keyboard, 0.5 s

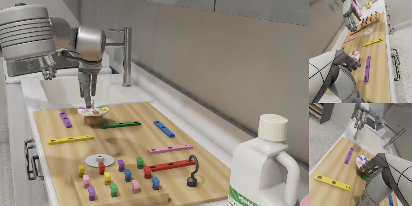R -208 365 1188, 0 100 0, -20 0 98, 104, tips 9 -10 133, 25 112 135, 7 113 135, -11 113 131. L -455 365 1504, 0 100 0, -81 0 59, 104, tips 9 10 133, 25 -112 135, 6 -113 135, -11 -113 131. Base. Camera 541, 1 30 95, 100 -4 0

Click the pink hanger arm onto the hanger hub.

R> d2 f1 w2 L> d2 f1 w2 B 92 13 -7.5
